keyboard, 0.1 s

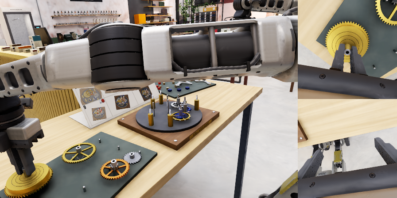R 382 153 860, 0 100 0, 69 0 73, 110. L -312 293 368, 0 100 0, 99 0 -14, 13. Base. Camera 363, -3 36 93, 100 7 0

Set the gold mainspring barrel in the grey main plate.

L> d3 r23 w3 x13
